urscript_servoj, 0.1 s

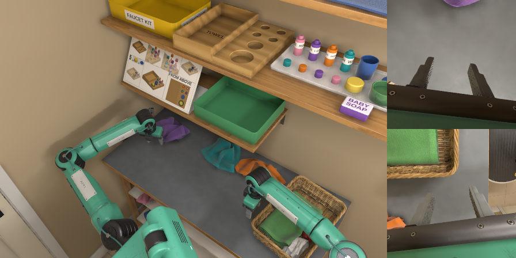R joints 119 31 -98 110 -65 89 -13, 484 -84 187, 0 0 -100, -100 -1 0, 59. L joints 128 78 -115 104 -89 91 -133, 543 518 157, 22 9 -97, 39 -92 1, 59. Torso joints 491. Base. Camera -182 -349 1362, 54 45 -71, 62 -79 -4
servoj([2.0701, 0.5448, -1.7085, 1.9244, -1.1285, 1.5505, -0.2330]) # right
rq_move(117) # right
servoj([2.2421, 1.3550, -2.0030, 1.8101, -1.5601, 1.5847, -2.3184]) # left
rq_move(119) # left
set_torso([0.491])
set_base([0.000, 0.000, 0.0000])

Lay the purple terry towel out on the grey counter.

servoj([2.0700, 0.5438, -1.7085, 1.9237, -1.1283, 1.5506, -0.2329]) # right
servoj([2.2301, 1.3547, -2.0060, 1.8096, -1.5711, 1.5635, -2.3263]) # left
set_base([0.000, 0.000, 0.0004])
